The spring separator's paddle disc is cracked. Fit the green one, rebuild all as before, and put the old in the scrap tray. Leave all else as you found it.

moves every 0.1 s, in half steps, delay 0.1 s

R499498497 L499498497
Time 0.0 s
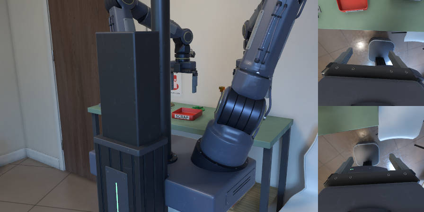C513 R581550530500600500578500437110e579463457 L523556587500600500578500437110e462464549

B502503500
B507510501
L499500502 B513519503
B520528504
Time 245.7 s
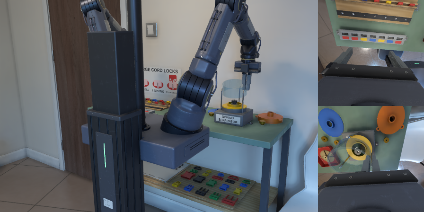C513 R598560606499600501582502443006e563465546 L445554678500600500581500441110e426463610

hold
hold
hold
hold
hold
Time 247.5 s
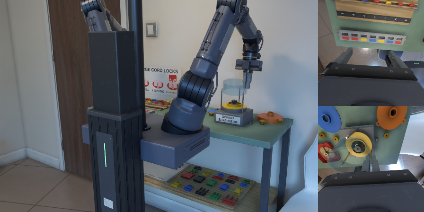C513 R598558606490599489581502442006e565467552 L445554679500600500581500441110e426463610

R501506498488502504500
R501506498490500503500
R501506498491500501500
hold
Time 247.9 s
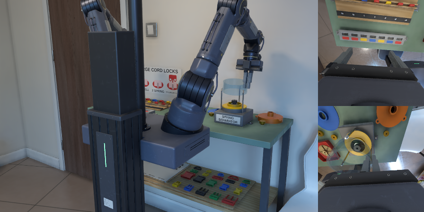C513 R598558606487598484581501442007e566469555 L445554679500600500581500441110e426463610

R498506499
hold
hold
R500500500496502500500
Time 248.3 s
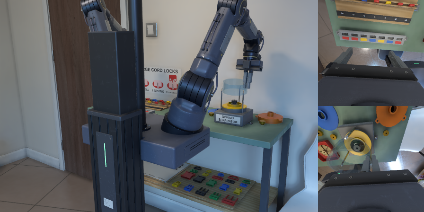C513 R598558606487598483581501441006e566469556 L445553679500600500581500441110e426463610

R501492498
R501490498495502502500
R501490498495502502500
R500490500495502502500
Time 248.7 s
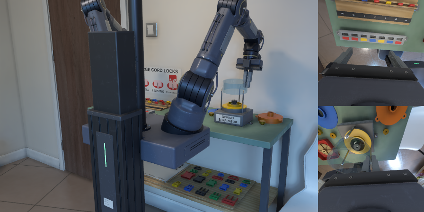C513 R598556606485597480581500441006e567470557 L445554679500600500581500441110e426463610

R500490500
R500492500500500500500
R500494500500500500500
hold
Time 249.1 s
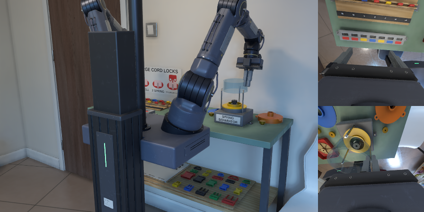C513 R598555606485596477581499441006e567470558 L445553679500600500581500441110e426463610

hold
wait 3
R498498499501500503500
R499498497499500504500
R499498497
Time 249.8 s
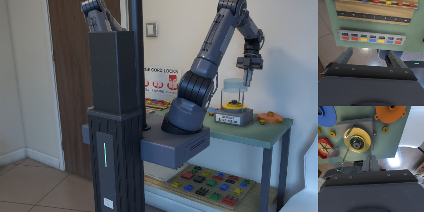C513 R598555606484596476581499441006e567470559 L445553679500600500581500441110e426463610

hold
hold
R499500497
R499504497
R499504497
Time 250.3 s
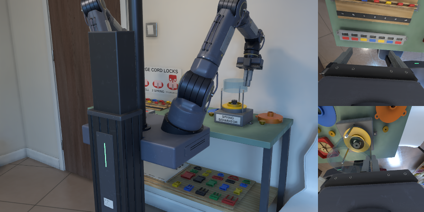C513 R598555606483596476581499441006e567471559 L445554679500600500581500441110e426463610

R499502497
R499502497
R499504497
R501506498
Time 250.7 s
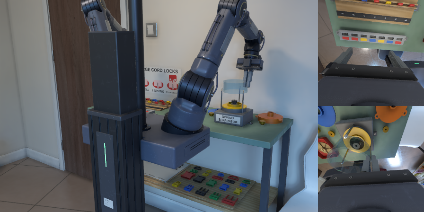C513 R598556606483595476581499441006e567471559 L445554679500600500581500441110e426463610

R501506498
R498508499
R499510497
R499510497
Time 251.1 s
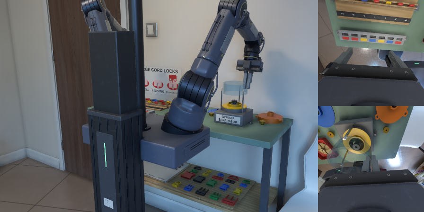C513 R598558606483595476581499441006e568471560 L445554679500600500581500441110e426463610

R501508498
R501508498
R499510497
R499510497
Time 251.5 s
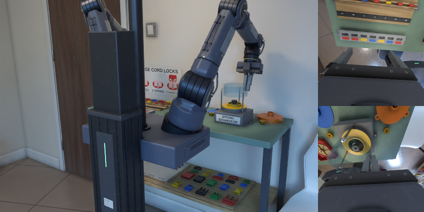C513 R598561606483595476581499441006e568472561 L445554679500600500581500441110e426463610

R499510497
R498510499
R498510499
R501510498
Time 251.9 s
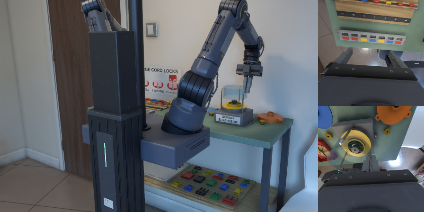C513 R598563606483595476581499441006e569472561 L445554679500600500581500441110e426463610

R501510498
R499508497
R499508497
R501510498
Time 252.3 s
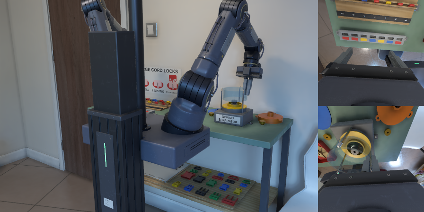C513 R598566605483595476581499441006e569473562 L445554679500600500581500441110e426463610

R500510500
R498510499
R499510497
R499510497
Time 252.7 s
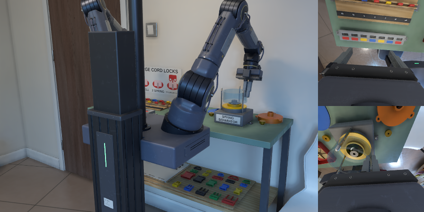C513 R598569606483595476581499441006e570474563 L445554679500600500581500441110e426463610

R499510497
R499508497
R501508498
R501510498
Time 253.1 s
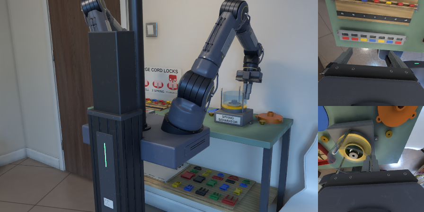C513 R598571605483595476581499441006e570474564 L445554679500600500581500441110e426463610

R501510498
R499506497
R499504497
R498504499
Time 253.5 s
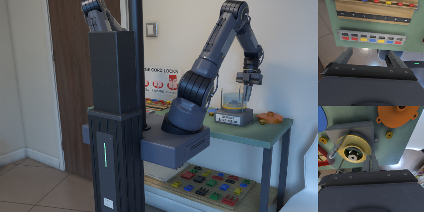C513 R598573605483595476581499441006e571475565 L445554679500600500581500441110e426463610

R500504500
R501504498
R501504498
R499498497500500500500
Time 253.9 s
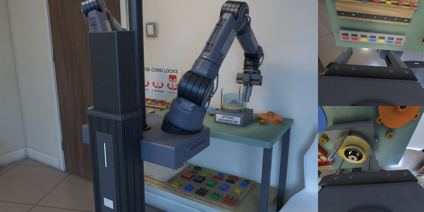C513 R598574606482595475581500441006e571475565 L445554679500600500581500441110e426463610

hold
hold
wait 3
R501498498501500498522
hold
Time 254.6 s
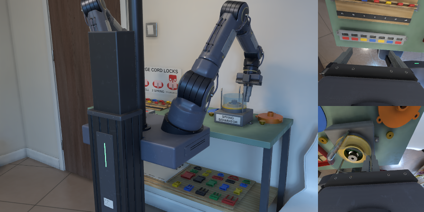C513 R598574605482595475581500441006e571475565 L445554679500600500581500441110e426463610

hold
R499500497
hold
hold
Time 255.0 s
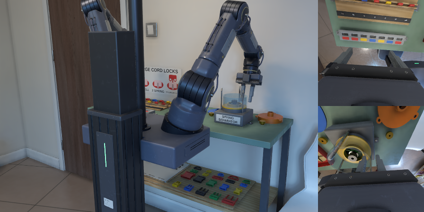C513 R598574605483595475581499441028e571475565 L445554679500600500581500441110e426463610

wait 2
R502472501508500495500
R503442503517500489519
R503424503523500485500
R500424511523500485500
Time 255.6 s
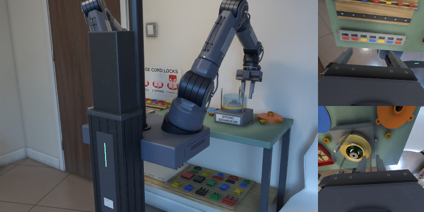C513 R599568606487597481581500441028e569472560 L445554679500600500581500441110e426463610

R482442551521500485500
R460460596519500484500
R452484608513500490500
R453502600
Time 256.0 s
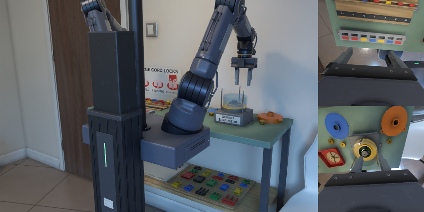C513 R595555617499600498581500441047e563467554 L445553679500600500581500441110e426463610

R457518593
R460532587
R459548583
R465562574
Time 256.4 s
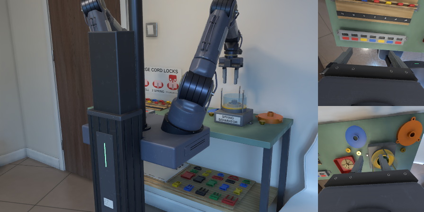C513 R585558639500600499581500441047e561472570 L445554679500600500581500441110e426463610

R469578563
R477586549
R485590533
R489594522
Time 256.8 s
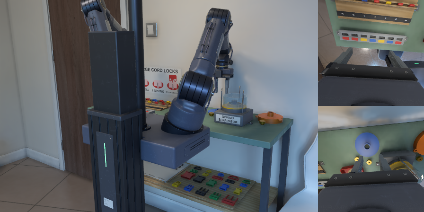C513 R578575653500600499581499441047e559482585 L445554679500600500581500441110e426463610

R495572509
R498548499
R501522496
hold
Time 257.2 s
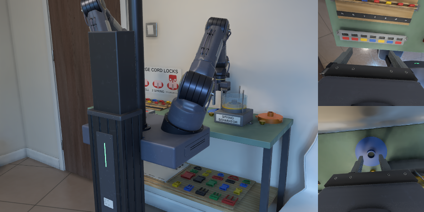C513 R577591657500600499581500441047e560490593 L445554679500600500581500441110e426463610

hold
hold
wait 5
R501512498
R501524498
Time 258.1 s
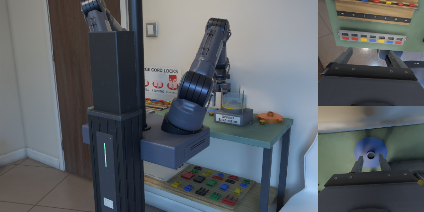C513 R577592656500600500581500441047e560490593 L445554679500600500581500441110e426463610

R500528496
R500522496
R501510498
R501502498
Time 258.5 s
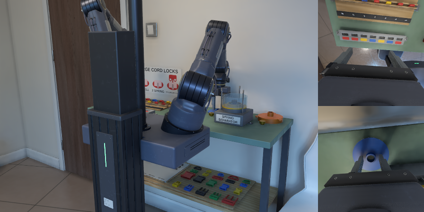C513 R577597656500600500581500441047e561493595 L445554679500600500581500441110e426463610

hold
R499500497502498501473
hold
R501498496500500500500
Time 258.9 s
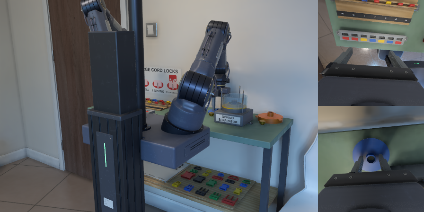C513 R577598656500600500581500442047e561493595 L445554679500600500581500441110e426463610

hold
R501498498
hold
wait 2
R499468497
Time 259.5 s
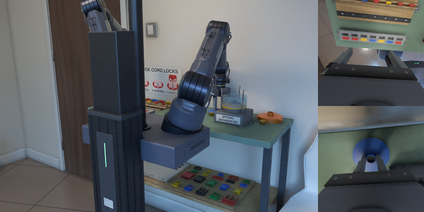C513 R577598656500600500581500442031e561493595 L445554679500600500581500441110e426463610

R500436496
R502412490
R505404481
R510400469
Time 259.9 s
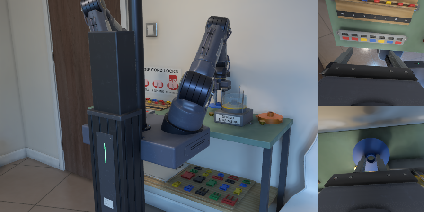C513 R577586656500600500581500442031e560487590 L445554679500600500581500441110e426463610

R512402458
R512408447
R514414437
R518424427
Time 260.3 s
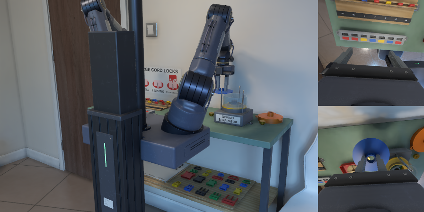C513 R579565647500600501581500442031e559476577 L445554679500600500581500441110e426463610

R520436420
R523448412
R523464408
R521490414
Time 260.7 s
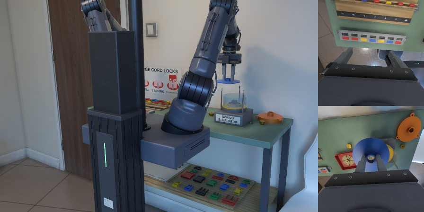C513 R584551630500600501581500442031e559467559 L445554679500600500581500441110e426463610

R519514424
R512528453
R505530481
R500520496
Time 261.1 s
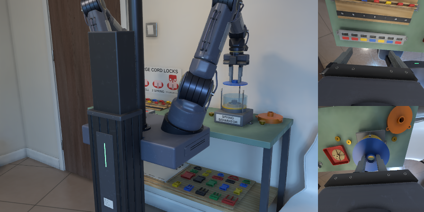C513 R588553615500600500581500442031e560464548 L445553679500600500581500441110e426463610

hold
hold
hold
R501500498
R501504498
